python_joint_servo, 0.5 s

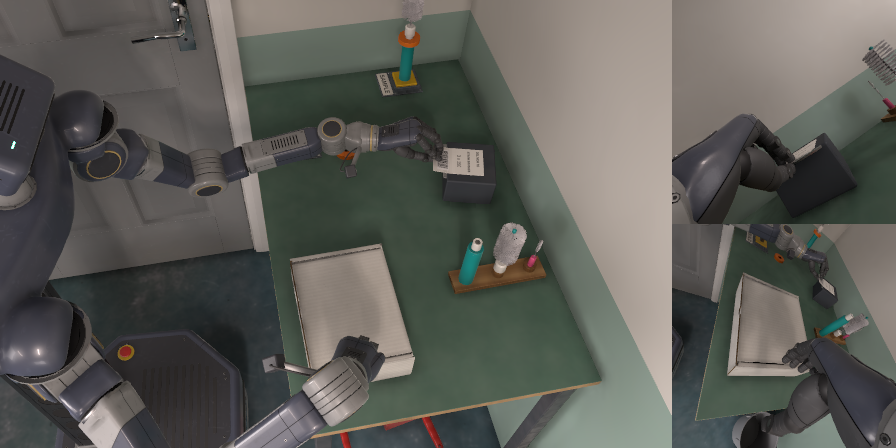R joints 46 70 -46 83 83 -102 -37, 508 -235 143, -3 -6 -100, 41 91 -7, 80, tips 15 -1 124, 21 94 126, 4 95 125, -13 94 122, -27 93 108. L joints 30 45 -27 55 97 -19 -77, 774 288 86, 81 -16 -57, -56 11 -82, 0, tips 15 -37 124, 21 -49 125, 4 -51 124, -13 -49 122, -27 -49 109. Torso joints 462. Base. Camera 450 -630 1163, 6 57 -82, 99 -11 0
right.servo_j([0.805, 1.228, -0.805, 1.450, 1.449, -1.784, -0.642])
right.gripper.move(0.080)
right.move_thumb(0.015, -0.001, 0.124)
right.move_index(0.021, 0.094, 0.126)
right.move_middle(0.004, 0.095, 0.125)
right.move_ring(-0.013, 0.094, 0.122)
right.move_little(-0.027, 0.093, 0.108)
left.servo_j([0.515, 0.790, -0.469, 0.961, 1.700, -0.337, -1.343])
left.gripper.move(0.000)
left.move_thumb(0.015, -0.037, 0.124)
left.move_index(0.021, -0.049, 0.125)
left.move_middle(0.004, -0.051, 0.124)
left.move_ring(-0.013, -0.049, 0.122)
left.move_little(-0.027, -0.049, 0.109)
torso.move(0.462)
base.move(0.000, 0.000, 0.000)

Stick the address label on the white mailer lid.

right.servo_j([0.805, 1.227, -0.805, 1.451, 1.449, -1.784, -0.641])
right.move_middle(0.005, 0.094, 0.125)
right.move_ring(-0.012, 0.094, 0.122)
right.move_little(-0.028, 0.096, 0.107)
left.servo_j([0.548, 0.860, -0.554, 0.987, 1.546, -0.314, -1.095])
left.move_thumb(0.017, -0.052, 0.119)
left.move_index(0.020, -0.042, 0.122)
left.move_middle(0.005, -0.050, 0.124)
left.move_ring(-0.012, -0.045, 0.120)
